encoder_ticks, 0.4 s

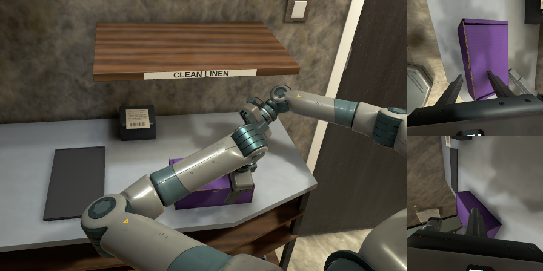R joints 75 25 -81 59 -44 66 -160, 724 -10 66, -14 85 -50, -13 -52 -85, 0. L joints 69 26 -71 121 53 -99 160, 589 51 64, 41 -10 -91, 88 -22 42, 76. Torso joints 665. Base. Camera -90 502 827, 71 -38 -59, -43 -90 6
2897,2328,1121,2715,1552,2801,225,0,2835,2347,1236,3425,2655,917,3866,76,665,0,0,2048

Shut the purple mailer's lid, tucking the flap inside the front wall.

2897,2326,1122,2711,1553,2803,223,0,2827,2348,1231,3420,2647,924,3862,75,665,0,0,2048
